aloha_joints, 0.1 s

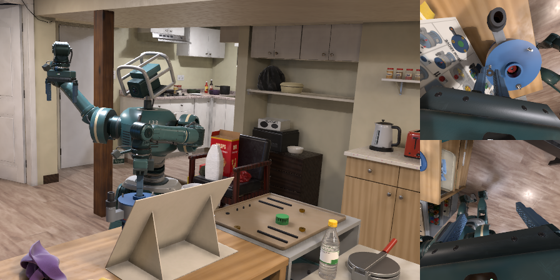R joints -1 135 41 96 -36 112 -145, 297 -292 467, 0 0 -100, 0 -100 0, 110. L joints 98 18 -88 44 -88 99 -44, 623 191 206, 1 -1 -100, -94 -33 0, 17. Torso joints 406. Base. Camera 1948 683 652, -97 -19 -18, -20 98 5
[1.716, 0.313, -1.529, 0.766, -1.532, 1.721, -0.774, 0.15, -0.014, 2.350, 0.715, 1.683, -0.629, 1.955, -2.523, 1.00, 0.406, 0.000, 0.000, 0.000]

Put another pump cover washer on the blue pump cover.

[1.703, 0.320, -1.530, 0.780, -1.534, 1.707, -0.770, 0.10, -0.014, 2.350, 0.715, 1.683, -0.629, 1.955, -2.523, 1.00, 0.406, 0.000, 0.000, 0.000]
